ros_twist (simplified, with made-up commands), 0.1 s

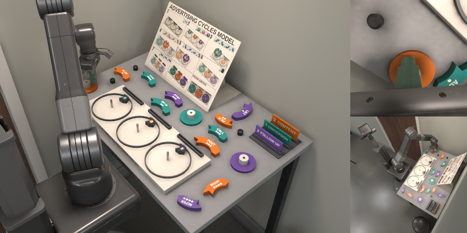R 347 458 37, 0 0 -100, -72 -69 0, 0. Base. Camera -210 -767 1040, 46 57 -68, 77 -63 0

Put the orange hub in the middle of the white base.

twist: {linear: {x: -0.067, y: 0.056, z: 0.134}, angular: {x: 0.00, y: 0.00, z: 0.63}}
gripper: {position: 0.040}
cmd_vel: {linear: {x: 0.000, y: 0.000}, angular: {z: 0.00}}
